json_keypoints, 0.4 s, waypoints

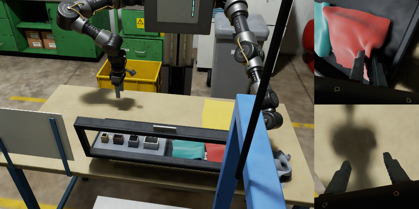R 375 -275 94, 5 0 -100, 100 -2 5, 60. L 669 301 43, -1 -53 -85, 1 85 -53, 10. Base. Camera 1513 84 884, -80 -11 -60, -14 99 0
{"right": {"points": [368.6, -275.3, 213.8, 335.1, -274.7, 91.8, 415.0, -276.2, 96.1]}, "left": {"points": [670.1, 364.6, 145.3, 669.2, 314.1, 35.4, 668.8, 288.4, 51.4]}, "base": [0.0, 0.0, 0.000]}

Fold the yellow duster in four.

{"right": {"points": [368.5, -275.3, 213.8, 335.0, -274.7, 91.9, 415.0, -276.2, 96.2]}, "left": {"points": [670.1, 365.6, 146.0, 669.3, 317.9, 34.3, 668.8, 286.1, 54.2]}}
